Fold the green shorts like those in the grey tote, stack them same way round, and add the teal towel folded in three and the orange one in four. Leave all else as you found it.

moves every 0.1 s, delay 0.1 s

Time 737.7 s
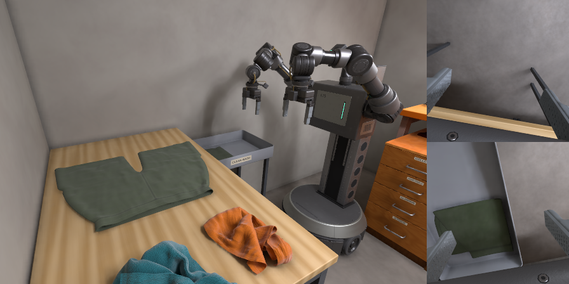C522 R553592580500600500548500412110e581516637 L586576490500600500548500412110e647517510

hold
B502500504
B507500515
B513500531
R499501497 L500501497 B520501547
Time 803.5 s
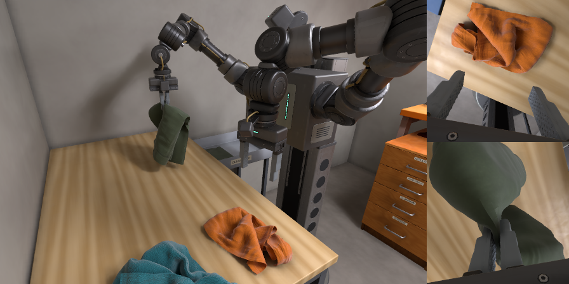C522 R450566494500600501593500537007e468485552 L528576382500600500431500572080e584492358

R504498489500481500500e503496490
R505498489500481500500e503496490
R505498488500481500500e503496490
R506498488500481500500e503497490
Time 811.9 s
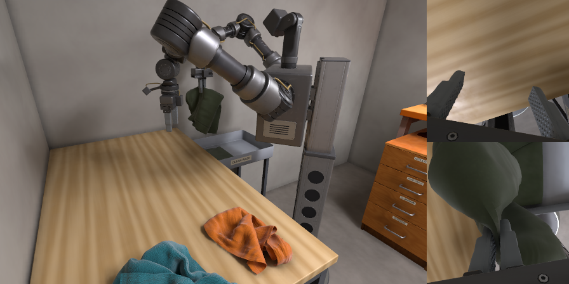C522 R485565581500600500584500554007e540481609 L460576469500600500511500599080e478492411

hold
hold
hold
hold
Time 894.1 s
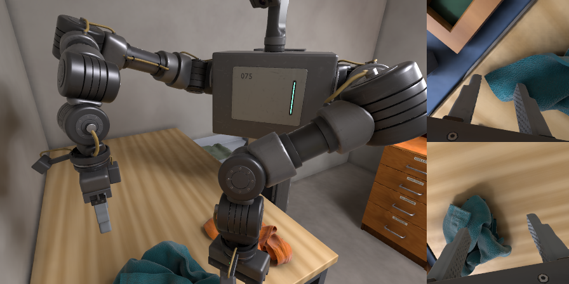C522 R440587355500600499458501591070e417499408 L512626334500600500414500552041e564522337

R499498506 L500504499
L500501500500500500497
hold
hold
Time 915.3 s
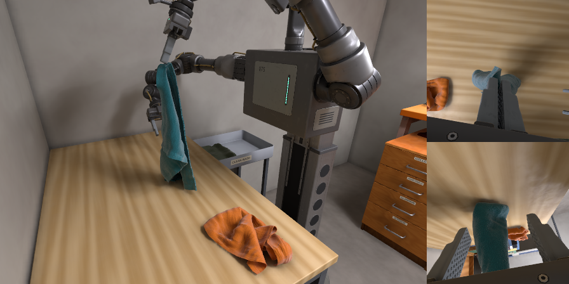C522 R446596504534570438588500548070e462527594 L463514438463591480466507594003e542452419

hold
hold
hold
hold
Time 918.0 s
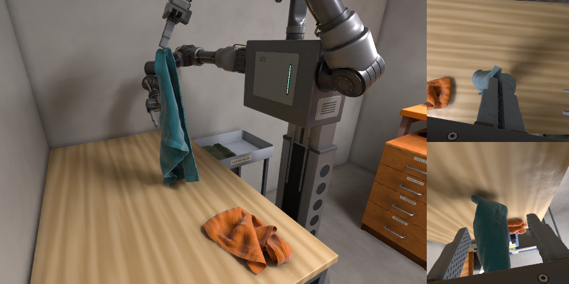C522 R446583504534570438588500548070e463515594 L463501438463591480466507594003e543441420

R500480500e500479500 L500479499e500479500
R500480500e500479500 L500480500e500479500
R501479500e500479500 L501479500e500478499
R501480500e499479499 L501480500e499478499
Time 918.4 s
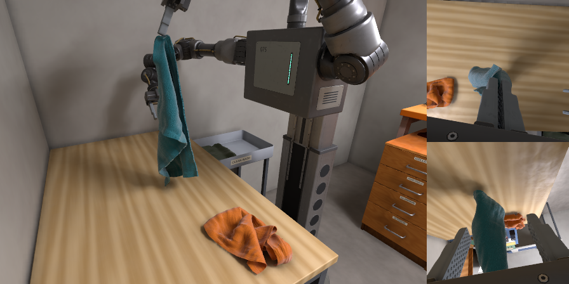C522 R446575504534570438588500548070e463506594 L463493438463591480466507594003e543432420

R501485500e499481499 L500485500e498481497
L500493500e498489497
hold
hold
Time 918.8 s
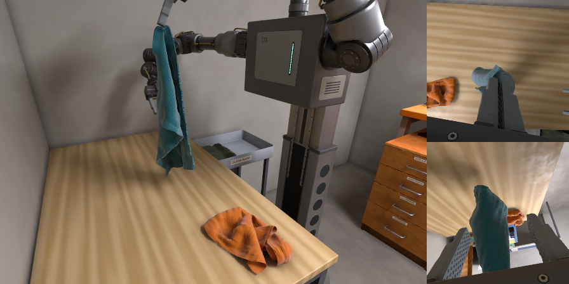C522 R446572504534571438588500548070e462501594 L463489438463591480466507594003e542427419

hold
R500499500
hold
hold
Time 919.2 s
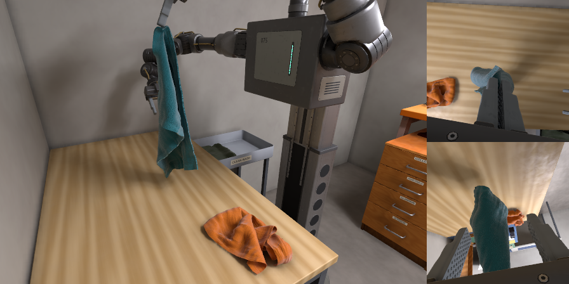C522 R446571504534570438588500548070e462502594 L463489438463591480466507594003e542427419

hold
hold
hold
hold
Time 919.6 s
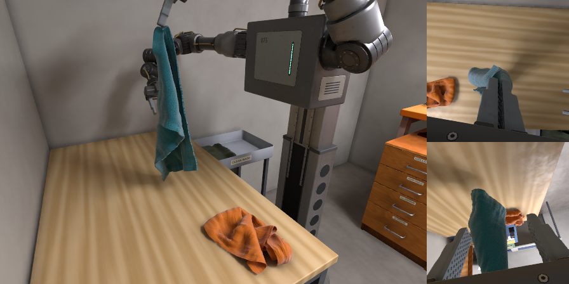C522 R446571504534570438588500548070e462502594 L462489438463591480466507594003e542427419

hold
hold
hold
hold
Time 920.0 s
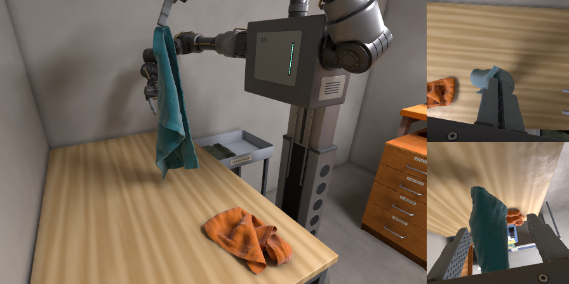C522 R446571504534570438588500548070e462502594 L463489438463591480466507594003e542427419

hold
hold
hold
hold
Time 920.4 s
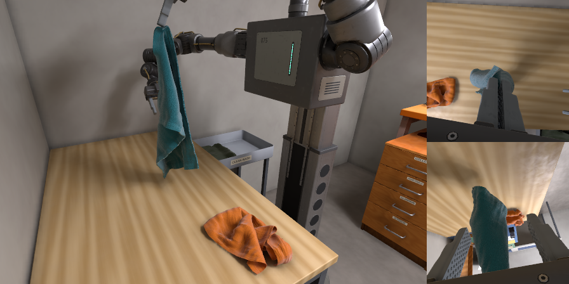C522 R446571504534570438588500548070e462502594 L463489438463591480466507594003e542427419

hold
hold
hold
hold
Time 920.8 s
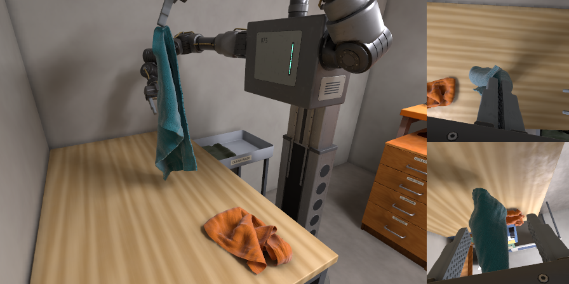C522 R446571504534570438588500548070e462502594 L463489438463591480466507594003e542427419

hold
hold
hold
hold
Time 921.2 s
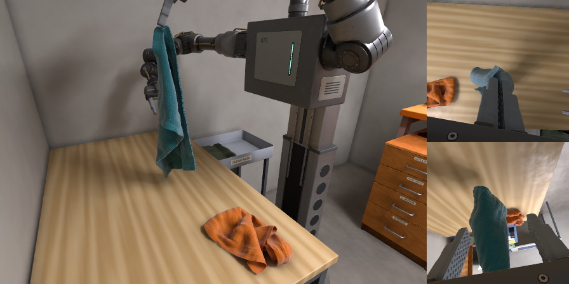C522 R446571504534570438588500548070e462502594 L463489438463591480466507594003e542427419

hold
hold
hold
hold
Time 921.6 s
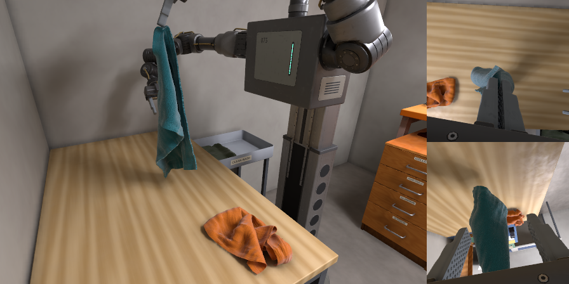C522 R446571504534570438588500548070e462502594 L463489438463591480466507594003e542427419

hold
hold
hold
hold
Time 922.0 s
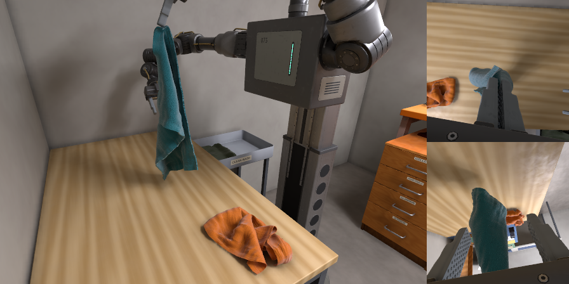C522 R446571504534570438588500548070e462502594 L463489438463591480466507594003e542427419

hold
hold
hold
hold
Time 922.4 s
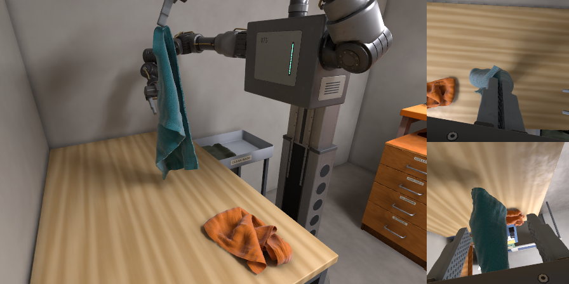C522 R446571504534570438588500548070e462502594 L463489438463591480466507594003e542427419

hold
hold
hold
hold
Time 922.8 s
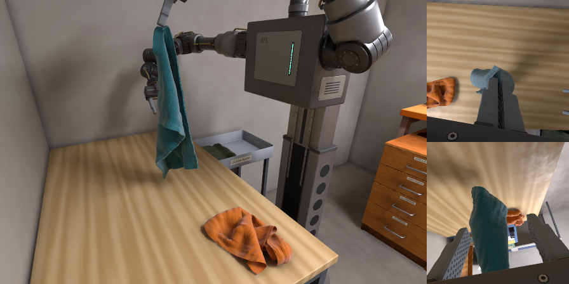C522 R446571504534570438588500548070e462502594 L463489438463591480466507594003e542427419

R501503499499503500500 L497500498504496502500
R501506498499507500500 L493500497507491505500
R502508497499509500500 L491501497509488506500
R502508497499509500500 L491501498509488506500
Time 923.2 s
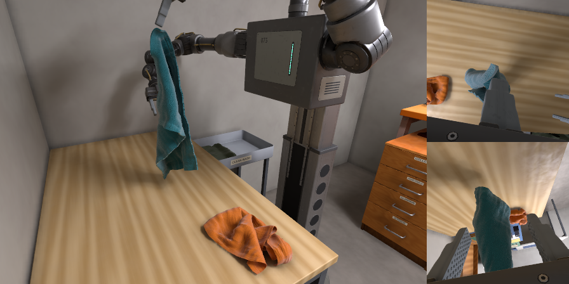C522 R446573503530570435591500542070e464503596 L460489437460590483457498590000e541428415

R502508497498508500500 L491501498509488505500
hold
R501501499499502500500 L498500499
L500500500500500501500
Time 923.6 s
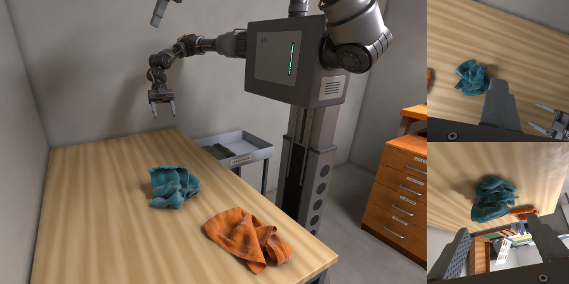C522 R447575503525569432594501535070e466505598 L458489437458590486448489585000e539430412

R501500500
hold
hold
hold
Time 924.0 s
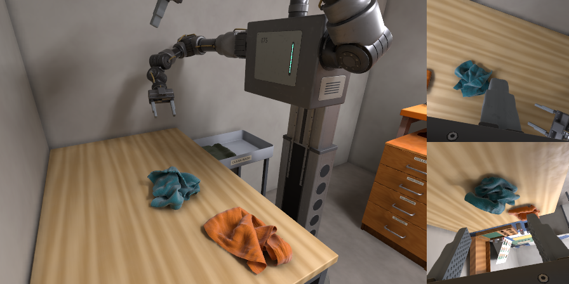C522 R447575503525568431594501534070e466505598 L458489437458589486448489585000e539430412

hold
hold
R500501498501497503497 L506518496503500501510
R499502496503494505495 L512536492506500503500
R498503493504493506500 L515546488508500504500
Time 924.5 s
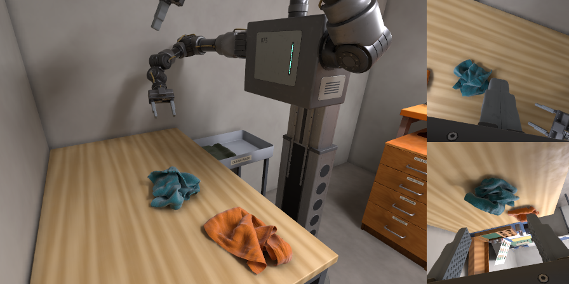C522 R447576503525570433592503538068e465504597 L460496436456589489448485584010e538432404

R497503490504493507495 L515546486508500504506
R498503490504493507500 L515546489508501504500
R498504492504492507497 L515545493508501503505e497523459
R498505491504492506500 L515544493508500503500e498524462
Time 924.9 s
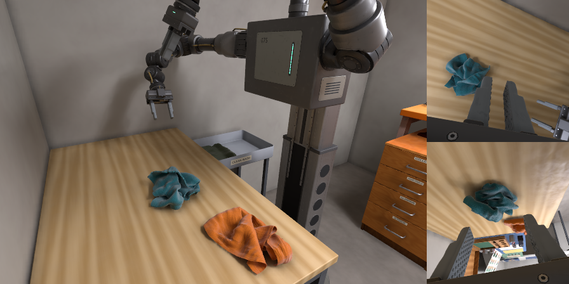C522 R446577499525576440587509548060e460503591 L466514431451587499450473582021e537441385

R499505489503493506500 L515543492508500503505e498526465
R499505487503493507500 L514543491508500504500e497529466
R499505486504493507495 L514543491508501504505e497532467
R498506485504493507500 L514543492508501504500e497534468
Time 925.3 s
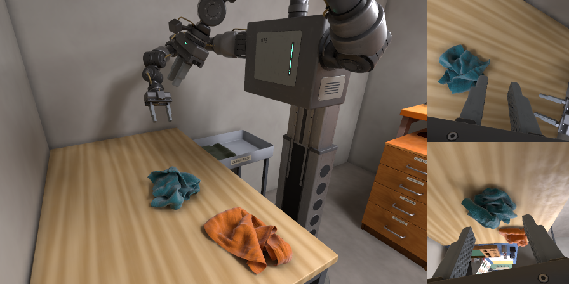C522 R445580494524581446581514557055e456502584 L471532428447584508452462579031e535452372

R498506486504493506500 L514542492508500503506
R499506485504492506500 L514542493508500503500
R498506484503493507495 L513540493508500504505
R499506483503493507500 L513540493508500504500
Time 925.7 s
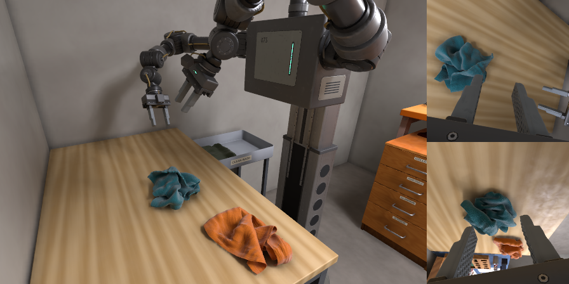C522 R444582488521586453573518566050e451501575 L477549425443580518454451574042e535468360

R499507483504492507500 L513540493508500503500
R499507482505490507500 L514540494508501503500e513553470
R499508480506488507500 L514541494509501502500e520556469
R499509477507486508500 L515541494510500502500e526561469
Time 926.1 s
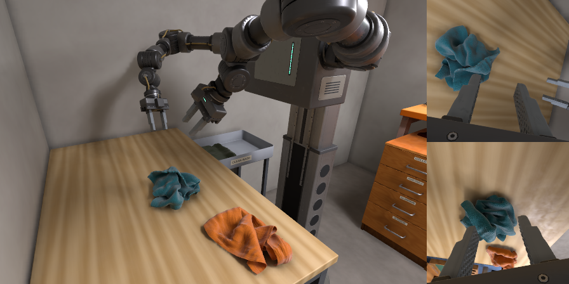C522 R444585481519590461562520576050e446500563 L482565423440575527456441568042e540489347

R499509473507486508497 L514541493511500501500e533562471
R500510470507486508500 L515541493510500501500
R500511469507486508500 L515541494510500502500
R500510469506486508500 L514539495510500502500
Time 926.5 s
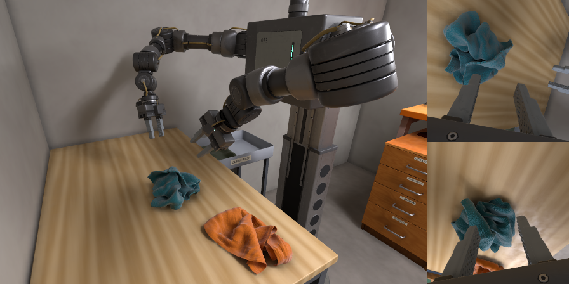C522 R443589469515595474543517588047e442498543 L488581420439570537457431559042e553513338

R500511470506486508500e500494445 L514538495510500502500
R500511471507486508500e502495447 L512535496510500502500
R499510472507486508500e505496448 L510534497510500502500
R500510476507487507500 L508532499510500502500
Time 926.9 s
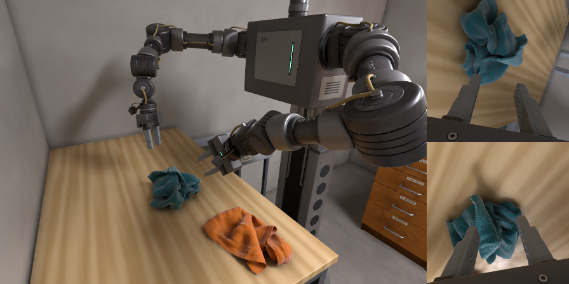C522 R443594457509599486523512596047e442497522 L492596419437563546459423549042e568531335

R500510479506487507500 L506530500510500502500
R500509482505489506500 L504526501508500501500
R501509485504492504500 L503524501505500500500
R501508487504494503500 L502522502504500500500
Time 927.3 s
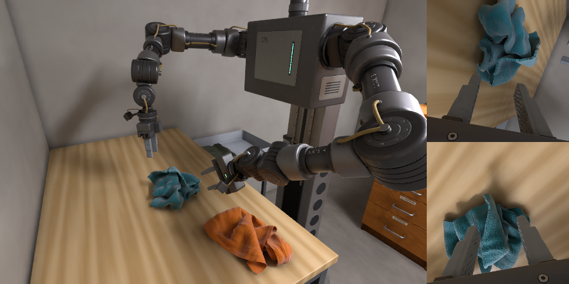C522 R443597450503600493509506599047e445497509 L494606419436557552460418540042e573539336

R501508488504495502500 L501521501504500500500
R501508489503495502500 L501519501504500500500e500511505
R501508491503495502500 L501517500503500500500
R501505495502496501500 L501510501
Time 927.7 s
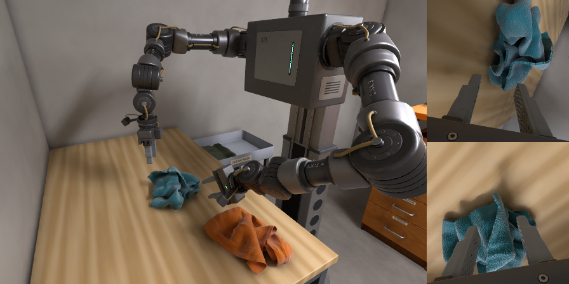C522 R443601445500600499500501600047e449499498 L495615419436554556460416535042e574546339

R500501498
L500500501
hold
hold
